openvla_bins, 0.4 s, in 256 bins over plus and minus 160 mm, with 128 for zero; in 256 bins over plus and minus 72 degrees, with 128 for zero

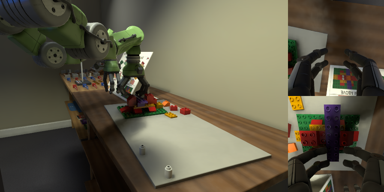R -47 2 853, -1 97 22, -91 9 -40, 35, tips 18 -27 130, 18 24 129, -18 25 130, -18 -24 130. L -164 -31 981, -1 97 23, -51 -20 83, 42, tips 18 29 146, 18 -29 147, -18 -29 147, -18 29 147. Base. Camera 1018, 0 -97 -23

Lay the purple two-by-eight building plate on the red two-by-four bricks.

137 118 118 128 171 138 98 128 124 129 128 134 129 128 133 128 128 119 128 128 128 128 128 128 128 85 128 128 128 128 128 128 128 128 128 128 128 128 128 128 128
